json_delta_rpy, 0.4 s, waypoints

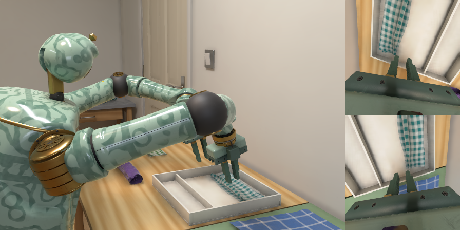R 631 -94 102, 26 5 -97, 97 1 26, 18. L 637 113 102, 25 -6 -97, -97 0 -25, 22. Base. Camera 61 -985 521, 38 90 -21, 92 -39 -1

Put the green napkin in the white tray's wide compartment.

{"right": {"position": {"x": 0.1, "y": 0.0, "z": -0.2}}, "left": {"position": {"x": 0.1, "y": 0.0, "z": -0.2}}, "base": {"forward": 0.0, "left": 15.7, "turn_left": 0.0}}
